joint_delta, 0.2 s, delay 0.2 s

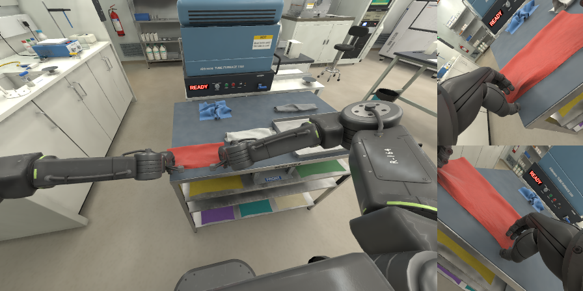R joints 94 41 -116 123 35 -68 97, 490 -105 18, 8 1 -100, 100 6 8, 28, tips 12 19 104, 17 60 105, 3 60 105, -11 60 102, -24 62 92. L joints 92 41 -112 121 35 -68 94, 502 104 18, 8 -1 -100, -99 7 -8, 28, tips 12 -19 104, 18 -60 105, 3 -60 105, -11 -60 102, -23 -62 92. Torso joints 611. Base. Camera 133 -15 502, 68 -13 -72, -19 -98 0

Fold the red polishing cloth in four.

R499498503522520469516502t500499500i500501500m500501500r500501500l500500500 L509500491532516472525502t501501500i500499500m500499500r500499500l500500500 T501
